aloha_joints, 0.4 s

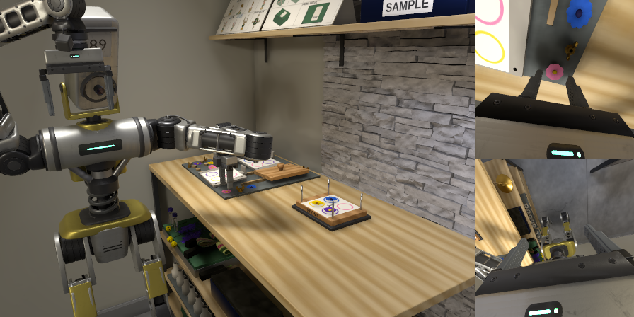R joints 157 13 -115 74 -27 105 -125, 337 -52 452, 0 0 -100, 0 -100 0, 110. L joints 82 42 103 137 -80 -89 -87, -32 456 49, 0 0 -100, 100 5 0, 48. Torso joints 407. Base. Camera 1220 -124 571, -85 43 -29, 46 89 -4
[1.434, 0.730, 1.806, 2.393, -1.397, -1.547, -1.518, 0.43, 2.741, 0.224, -2.010, 1.300, -0.473, 1.832, -2.182, 1.00, 0.407, 0.000, 0.000, 0.000]

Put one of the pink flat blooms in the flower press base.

[1.426, 0.731, 1.841, 2.387, -1.372, -1.532, -1.517, 0.43, 2.741, 0.224, -2.010, 1.301, -0.473, 1.831, -2.181, 1.00, 0.408, 0.000, 0.000, 0.000]
